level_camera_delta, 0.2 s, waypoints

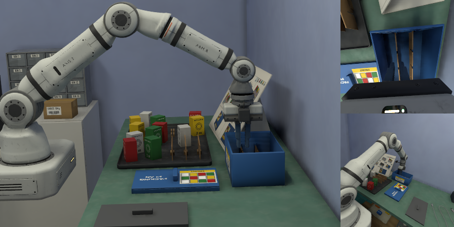R 200 434 1500, 0 100 0, 100 0 -2, 14. Base. Camera 520, -1 22 98, 100 4 0

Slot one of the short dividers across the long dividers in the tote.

R481470529500500500500 B500500500
